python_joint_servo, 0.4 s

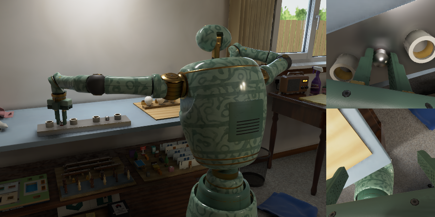R joints 138 72 -106 112 -118 124 16, 459 -369 171, 0 1 -100, -33 -94 -1, 110. L joints 121 78 -113 55 130 -102 153, 463 682 46, 0 0 -100, -57 -82 0, 24. Torso joints 187. Base. Camera -986 778 522, 87 -40 -28, -41 -91 1
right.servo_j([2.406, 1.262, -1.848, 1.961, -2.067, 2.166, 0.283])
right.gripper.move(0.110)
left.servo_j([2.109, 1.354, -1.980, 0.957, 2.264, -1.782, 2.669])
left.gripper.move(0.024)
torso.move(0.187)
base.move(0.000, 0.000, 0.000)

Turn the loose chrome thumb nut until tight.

left.servo_j([2.036, 1.359, -1.873, 0.956, 2.240, -1.809, 1.923])
left.gripper.move(0.000)
